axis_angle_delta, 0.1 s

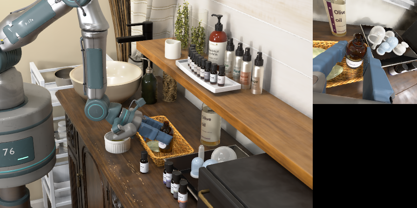R 371 470 84, 36 82 -45, 92 -40 0, 44. Camera 1745 -136 860, -85 35 -40, 38 92 0

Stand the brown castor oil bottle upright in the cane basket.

position: 0.0 0.0 -2.0; rotation: 0.46 0.02 -0.89 0.2; gripper: 3.5
